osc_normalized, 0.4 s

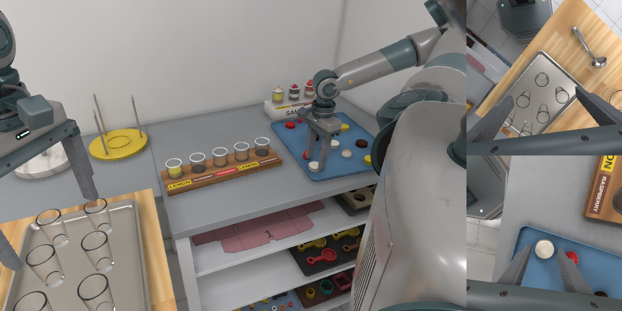R 262 -570 42, 0 0 -100, 72 -69 0, 54. L 552 112 315, 0 0 -100, 0 100 0, 128. Base. Camera 182 308 637, 33 -76 -56, -93 -37 -4

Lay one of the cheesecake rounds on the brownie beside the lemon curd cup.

[0.005, 0.002, -0.011, 0.000, 0.000, 0.000, 0.16, -0.003, 0.001, 0.001, 0.000, 0.000, 0.000, -1.00, 0.000, 0.000, 0.000]
